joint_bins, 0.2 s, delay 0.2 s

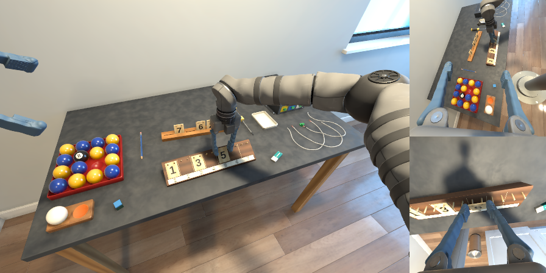R joints 96 20 -111 81 -105 88 14, 579 -86 75, -4 -1 -100, 32 -95 -1, 44. L joints 47 72 8 131 -108 114 -58, 389 295 442, 55 -50 -67, -84 -36 -41, 124. Camera 102 -2 610, 72 -2 -70, -3 -100 0

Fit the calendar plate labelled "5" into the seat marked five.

128 128 128 128 128 128 128 121 128 128 128 128 128 128 128 255
